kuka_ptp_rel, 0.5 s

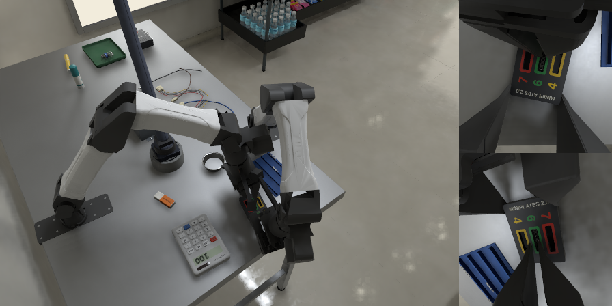R joints 71 37 80 51 91 -100, 266 143 28, 10 21 -97, -15 -96 -22, 8. L joints 24 36 88 73 78 14, 318 137 18, -34 -7 -94, 12 99 -12, 60. Camera 670 -161 814, -56 32 -76, 49 87 0

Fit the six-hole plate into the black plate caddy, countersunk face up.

R: PTP_REL {A1 0.15, A2 -3.75, A3 5.47, A4 -0.64, A5 0.01, A6 0.58}
L: PTP_REL {A1 0.04, A2 -0.04, A3 -0.09, A4 -0.18, A5 -1.07, A6 0.27}
L: GRIP(74.7)
